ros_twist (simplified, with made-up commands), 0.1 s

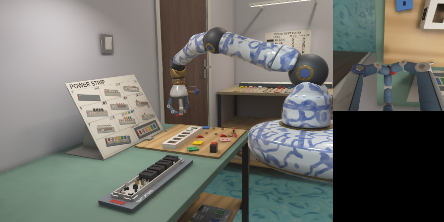R 627 -241 60, -1 0 -100, 45 89 0, 8, tips 0 -6 131, 14 6 132, -14 6 132. Base. Camera 10 1021 348, 47 -86 -19, -88 -47 -4

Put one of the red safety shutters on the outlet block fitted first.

twist: {linear: {x: -0.019, y: 0.070, z: 0.037}, angular: {x: 0.00, y: 0.00, z: 0.00}}
gripper: {position: 0.000}
thumb: {thumb_x: 0.000, thumb_y: 0.000, thumb_z: 0.000}
index: {index_x: 0.000, index_y: 0.000, index_z: 0.000}
middle: {middle_x: 0.000, middle_y: 0.000, middle_z: 0.000}
cmd_vel: {linear: {x: 0.000, y: 0.000}, angular: {z: 0.00}}
